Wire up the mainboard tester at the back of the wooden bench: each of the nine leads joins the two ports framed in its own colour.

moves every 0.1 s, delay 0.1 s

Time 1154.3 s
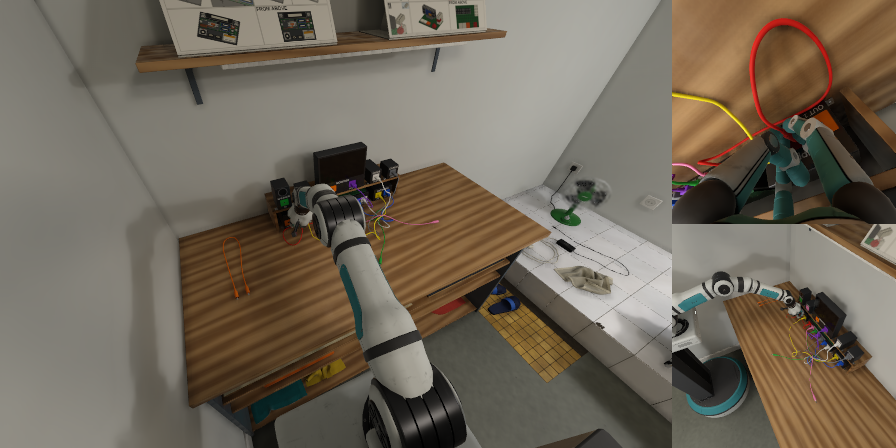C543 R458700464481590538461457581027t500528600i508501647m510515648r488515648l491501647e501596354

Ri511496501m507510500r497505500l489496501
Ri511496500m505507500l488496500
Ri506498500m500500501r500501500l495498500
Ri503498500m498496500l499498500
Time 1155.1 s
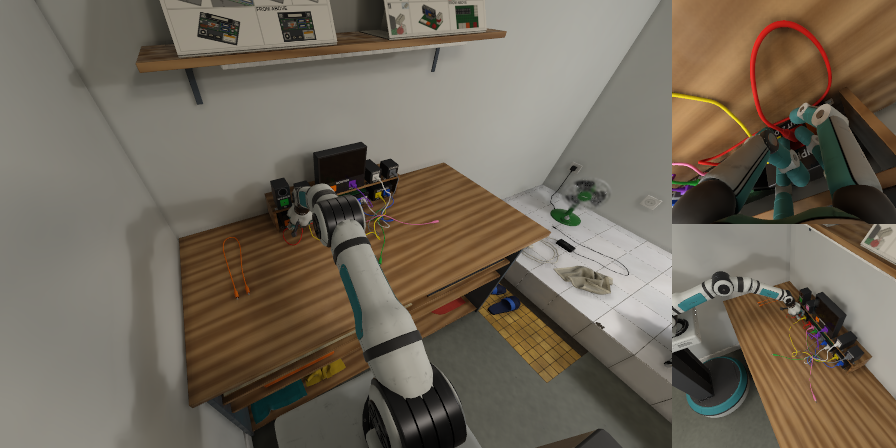C543 R458700464481590538460457581033t500528600i522494647m513518647r485519647l478495648e501596354

hold
Rm501501500
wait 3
R501499500
hold
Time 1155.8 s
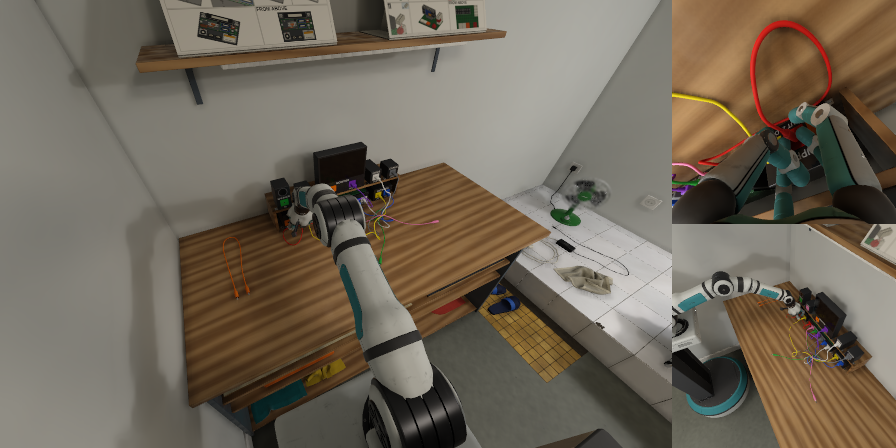C543 R458700464481590538460457581034t500528600i521494647m514519647r486519647l479494647e501596354

hold
Rl500499500
hold
R501496498
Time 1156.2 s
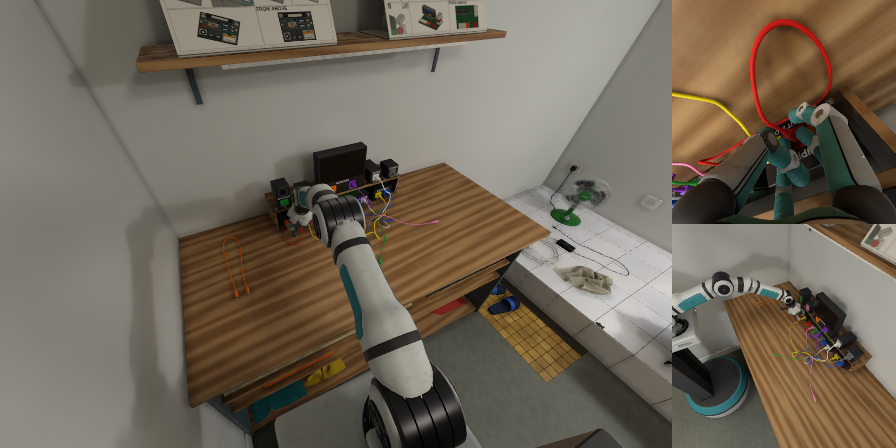C543 R458700464481590538460457581034t500528600i521494647m514519647r486519647l479494647e501596355

R502491497
R503485494i500499500
R505480492
R506475489
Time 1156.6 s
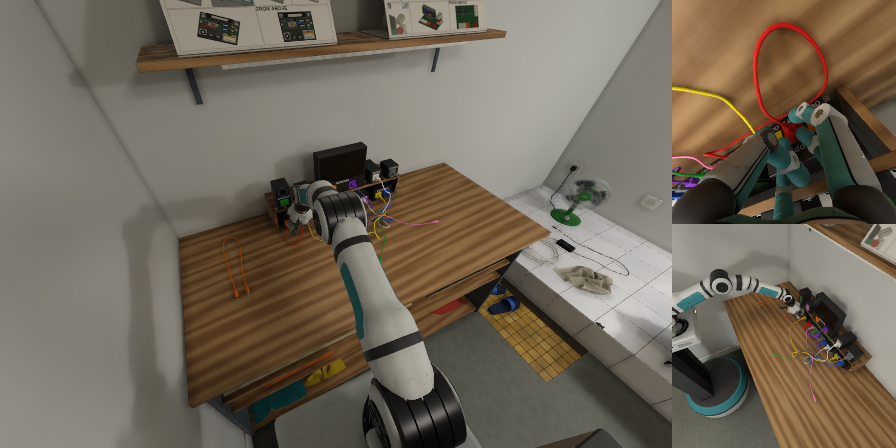C543 R459696462481590538460457581034t500528600i521493647m514519647r486519647l479493647e502592353

R508472486
R506475484500496498500
R503483486499488495500
R498491485498480492500
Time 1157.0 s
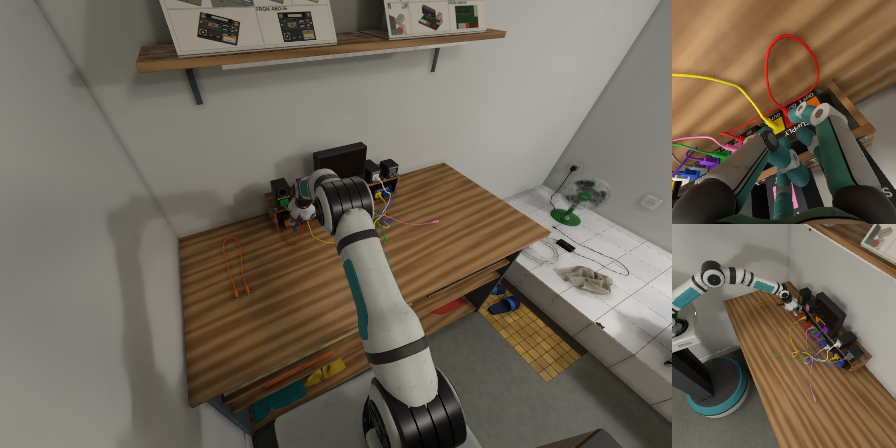C543 R464686456481590538458457580034t500528600i521493647m514519647r486519647l479493647e508580348

R493493480498474489500
R489494475498471488500
R487494474497469489500
R486496474497469490500
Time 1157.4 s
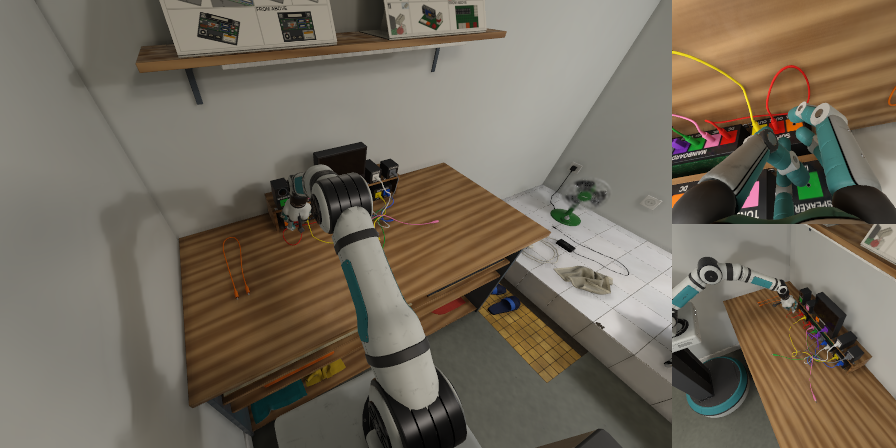C543 R457683447483594528423469556034t500528600i521493647m514519647r486519647l479493647e502577346

R484497473497469491500
R483498472497469492500
R483499472496469493500
R483499473496469493500
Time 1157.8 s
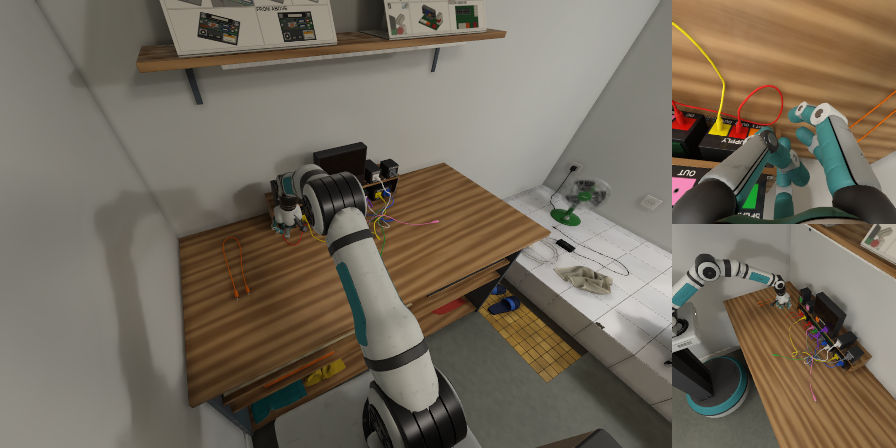C543 R450682436485598516403483515034t500528600i521493647m514519647r486519647l479493647e499575343

R483500473496468494500
R483500473496468495500
R483501473496468496500
R482501473496468496500
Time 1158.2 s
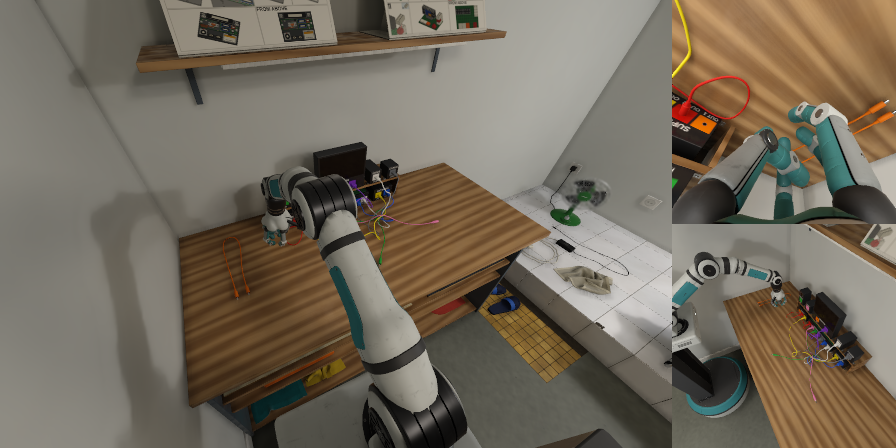C543 R442683424489599504405491469034t500528600i521493647m514519647r486519647l479493647e494575341

R482501473495468496500
R482501474495468497500
R483502474495468498500
R483503474495469499500
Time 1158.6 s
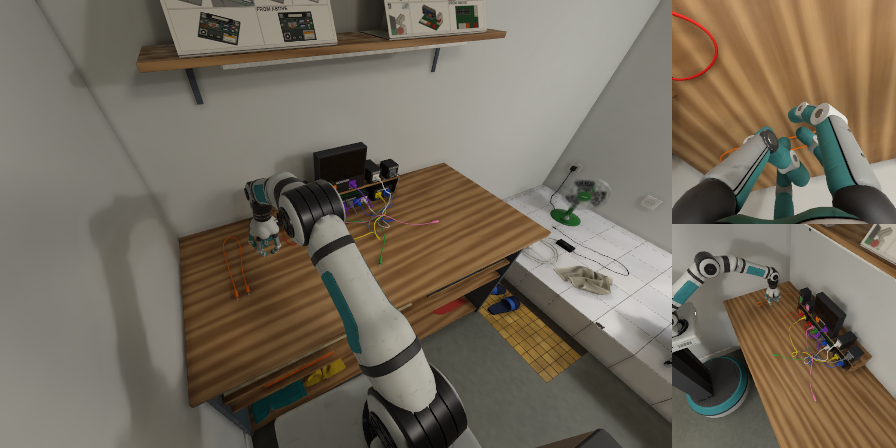C543 R434684412495600494430492429034t500528600i521493647m514519647r486519647l479493647e489577339

R483503475494469499500
R483504475494468500500
R484505476494468500500
R484505476493468501500
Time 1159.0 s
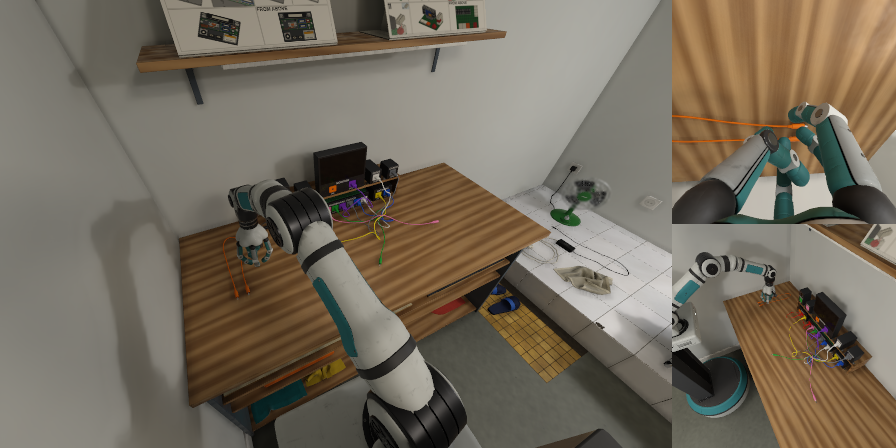C543 R428685403501599486464487408034t500528600i521493647m514519647r486519647l479493647e483580338

R484505477493468501500
R486507479493468502500
R487508481492469502500
R491509486492473503500
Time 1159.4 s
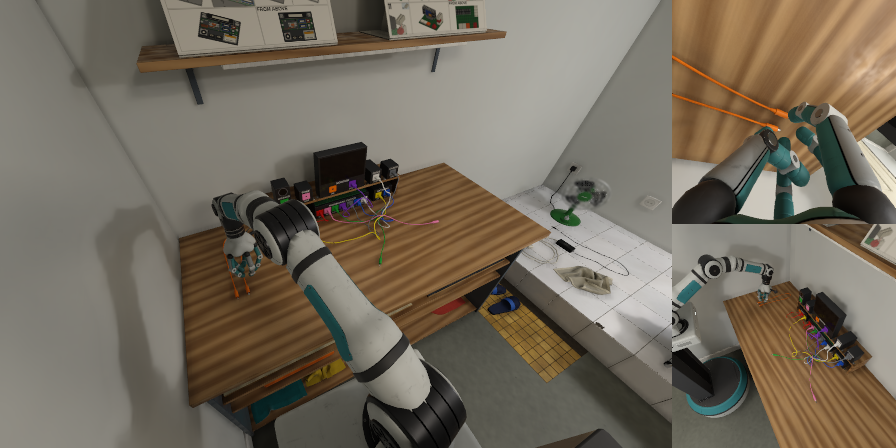C543 R421690392509597477517475405034t500528600i521493647m514519647r486519647l479493647e478587336

R495508491494479503500
R499505495496487502500
hold
hold
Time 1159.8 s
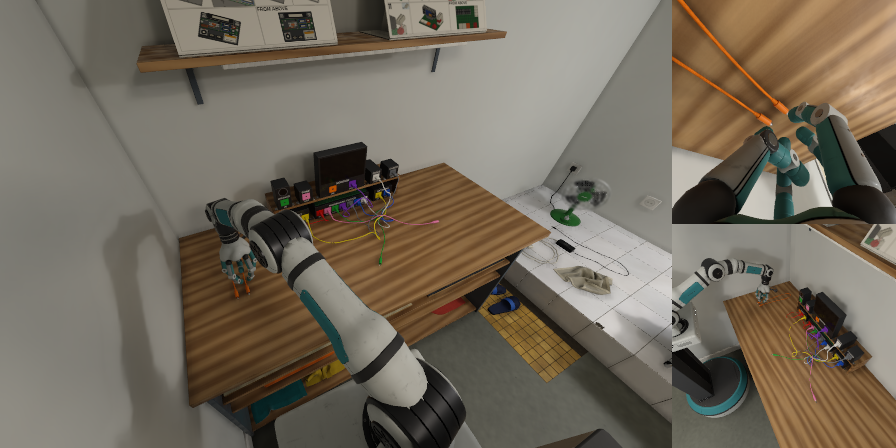C543 R419693388513595472542469414034t500528600i521493647m514519647r486519647l479493647e475593337

hold
R501499500
hold
hold
Ri512496499l488496500
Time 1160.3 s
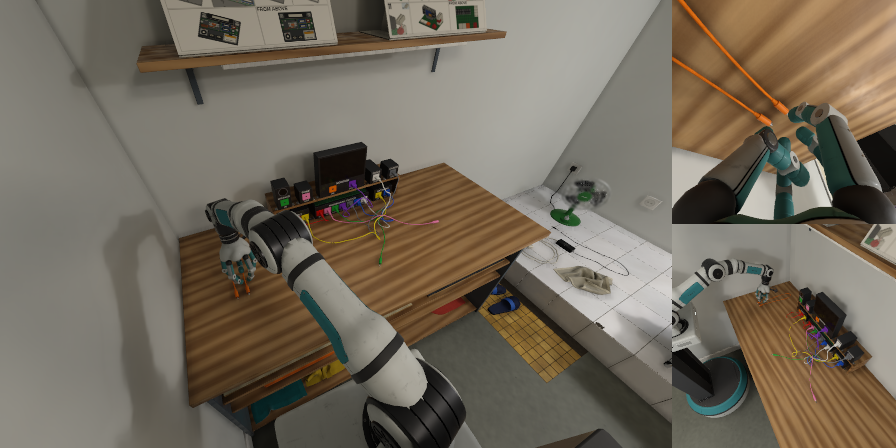C543 R418693388514595472542469415034t500528600i521493647m514519647r486519647l479493647e474594337

Ri520494503l481494503
Ri526492506l474491506
Ri526492504l474491504
Ri527491501l473491501
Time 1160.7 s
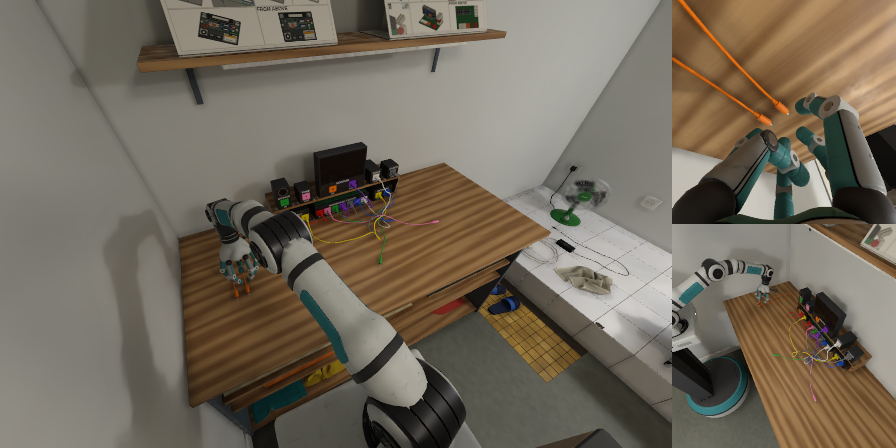C543 R419693388514595472542469415034t500528600i538488650m514519647r486519647l463488650e474594337

Ri527491498l473491498
Ri527491496l473491496
Ri527491493l473492493
Ri526492490l474492490
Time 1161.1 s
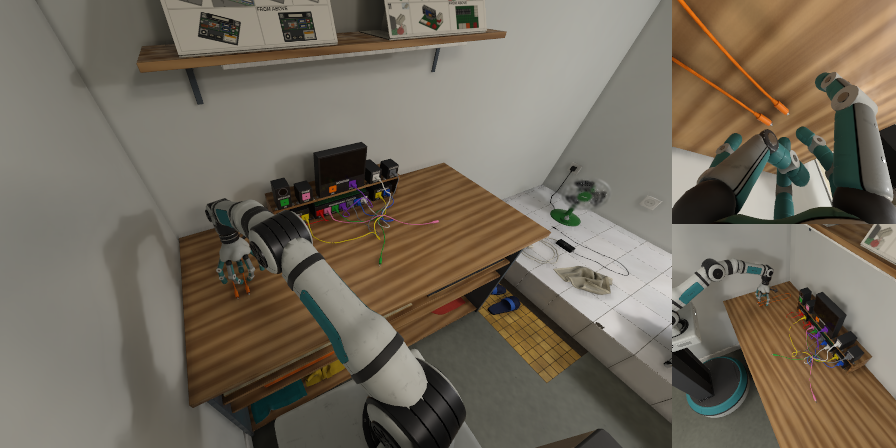C543 R419693388513595472542469415034t500528600i570477651m514519647r486519647l431477650e474594337

Ri525492488l475492488
Ri524492485l476492485
Ri519494487l481494487
Ri504499497l495498497
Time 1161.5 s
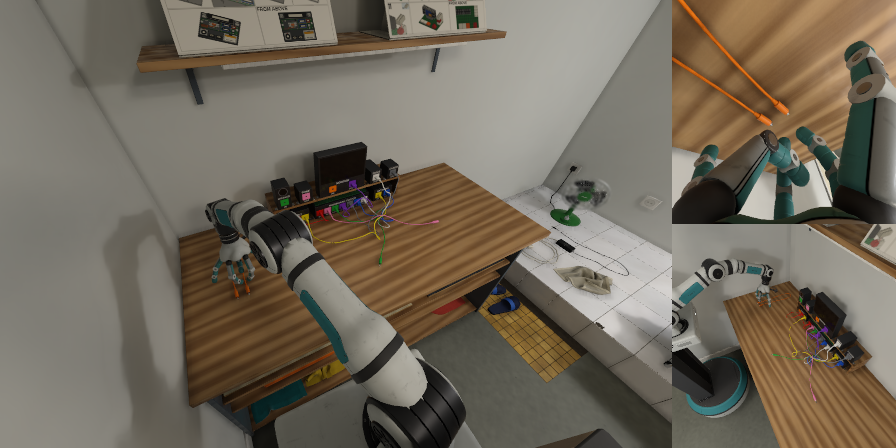C543 R419693388513595472542469415034t500528600i600468638m514519647r486519647l400468638e474594337

Ri505498496l494498496
Ri503499497l497499497
hold
hold
